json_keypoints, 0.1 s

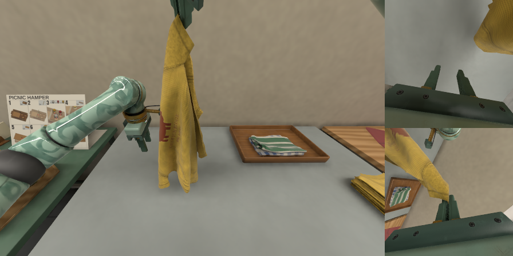R 491 16 1341, 84 -1 -54, 38 72 58, 3. L 562 177 979, 10 -1 -100, -100 0 -10, 41. Base. Head 0 34. Camera 191 0 1307, 82 0 -57, 0 -100 0
{"right": {"points": [390.0, 17.1, 1406.6, 486.2, 7.5, 1334.6, 495.2, 24.4, 1348.2]}, "left": {"points": [550.7, 177.8, 1098.1, 532.1, 177.2, 975.7, 592.5, 177.2, 981.6]}, "base": [0.0, 0.0, 0.000], "head": [-0.001, 0.600]}

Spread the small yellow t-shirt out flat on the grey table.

{"right": {"points": [390.1, 12.3, 1410.6, 487.3, 7.7, 1339.5, 494.8, 23.5, 1352.0]}, "left": {"points": [547.5, 189.6, 1098.5, 527.8, 184.1, 976.4, 588.2, 184.4, 981.7]}, "base": [0.0, 0.2, 0.000]}
